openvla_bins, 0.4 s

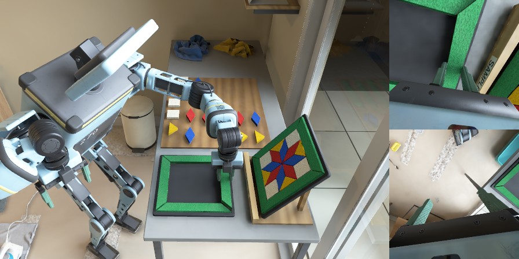R -360 174 909, 0 74 67, 67 -50 55, 110. L 116 183 1211, 0 75 67, 100 1 -1, 34. Base. Camera 988, 0 -74 -67

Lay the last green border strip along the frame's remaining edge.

128 128 128 128 128 128 255 126 133 132 128 128 128 65 128 128 128
